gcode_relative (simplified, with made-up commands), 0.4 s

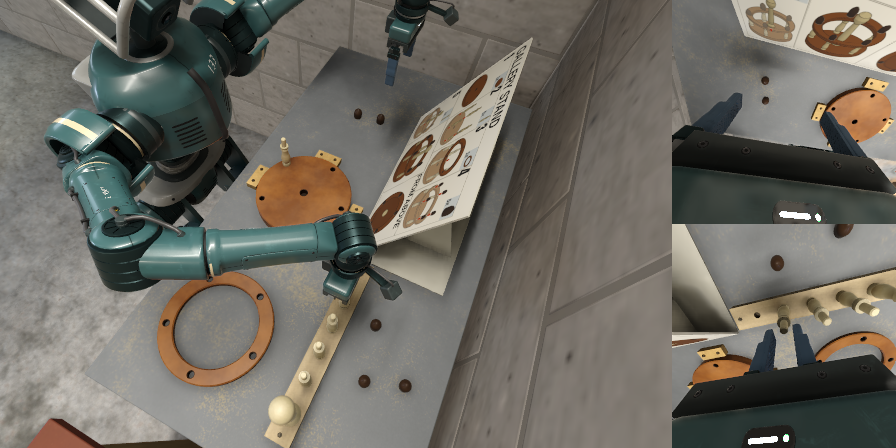R 559 -189 134, -1 0 -100, 1 -100 0, 25. L 448 329 251, -1 0 -100, 0 -100 0, 110. Base. Camera 637 -426 820, -20 45 -87, 90 44 2

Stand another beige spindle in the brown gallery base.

T1 G91 G1 X-0.6 Y0.3 Z-20.1
